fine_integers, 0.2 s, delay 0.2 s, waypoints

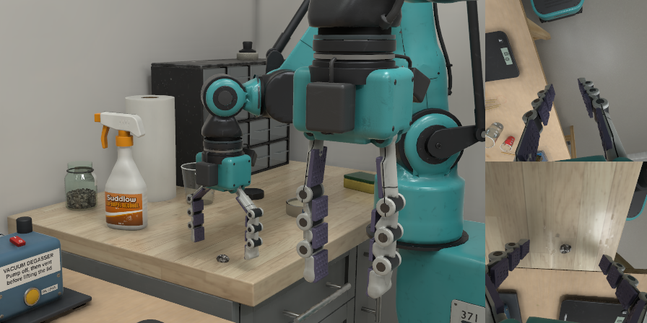R 259 -424 21, 0 0 -100, 15 99 0, 116. L 613 -27 188, 0 0 -100, 0 100 0, 45. Camera 1080 199 377, -80 -57 -20, -58 81 0
25949,-42358,2115,2415,31309,60,11598,61289,-2706,18812,2,-31378,-65,4462

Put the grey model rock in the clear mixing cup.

25196,-42911,6098,2413,31359,-38,11600,58642,-5854,17796,-4,-31413,-18,4461
